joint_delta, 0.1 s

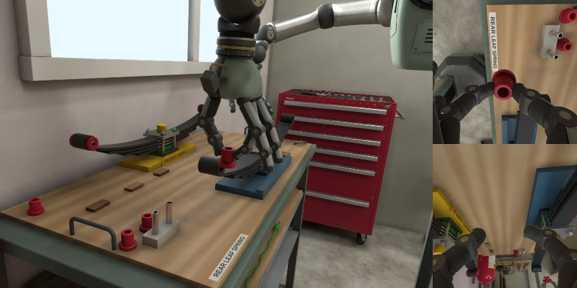R joints 93 41 -111 93 -45 21 -33, 566 -104 172, -1 53 -85, -100 -1 1, 44, tips 0 -32 145, 23 102 129, 0 30 147, -23 102 129. L joints 72 92 -75 115 -84 0 -72, 371 496 201, 3 -3 -100, 100 -8 3, 15, tips 0 16 145, 23 -81 144, 0 -17 146, -23 -80 145. Torso joints 832. Base. Camera 183 967 343, 39 -88 -26, -91 -42 5

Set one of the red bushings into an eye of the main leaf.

R473481529475554530520501t500501500i500500500m500500500r500500501 L466483581536488530489485t500485494i500500500m500523490r500500500 T480 B500500500
